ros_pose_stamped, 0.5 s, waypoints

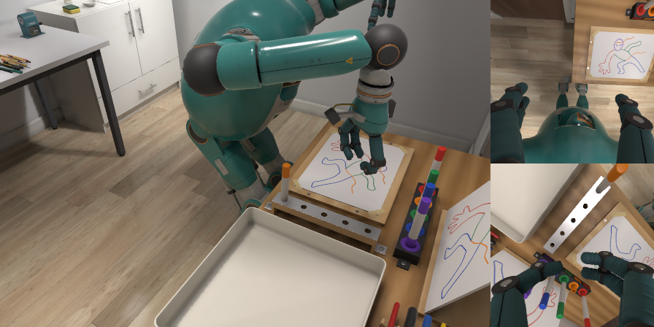R 479 -419 974, 0 0 -100, -70 71 0, 23, tips 0 -21 129, 12 19 131, -12 19 130. L 372 23 1128, 0 0 -100, 0 -100 0, 126, tips 0 75 145, 12 -74 147, -12 -74 147. Base. Camera 594 -1041 1424, -42 68 -60, 86 51 -1
right_pose: {position: {x: 0.4790, y: -0.4193, z: 0.9736}, orientation: {x: 0.380, y: -0.925, z: 0.000, w: 0.001}}
right_gripper: {position: 0.0232}
right_thumb: {thumb_x: 0.0000, thumb_y: -0.0210, thumb_z: 0.1291}
right_index: {index_x: 0.0115, index_y: 0.0193, index_z: 0.1310}
right_middle: {middle_x: -0.0115, middle_y: 0.0192, middle_z: 0.1305}
left_pose: {position: {x: 0.3717, y: 0.0234, z: 1.1276}, orientation: {x: 1.000, y: 0.001, z: 0.000, w: 0.001}}
left_gripper: {position: 0.1261}
left_thumb: {thumb_x: 0.0000, thumb_y: 0.0751, thumb_z: 0.1454}
left_index: {index_x: 0.0115, index_y: -0.0740, index_z: 0.1466}
left_middle: {middle_x: -0.0115, middle_y: -0.0740, middle_z: 0.1466}
base: {forward: 0.0000, left: 0.0000, turn_left: 0.000}

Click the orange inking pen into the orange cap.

right_pose: {position: {x: 0.3402, y: -0.4542, z: 0.9508}, orientation: {x: 0.244, y: -0.970, z: 0.002, w: 0.001}}
right_gripper: {position: 0.0238}
right_thumb: {thumb_x: 0.0000, thumb_y: -0.0213, thumb_z: 0.1292}
right_index: {index_x: 0.0115, index_y: 0.0194, index_z: 0.1309}
right_middle: {middle_x: -0.0115, middle_y: 0.0199, middle_z: 0.1303}
left_pose: {position: {x: 0.3715, y: 0.0232, z: 1.1276}, orientation: {x: 1.000, y: 0.001, z: 0.000, w: 0.000}}
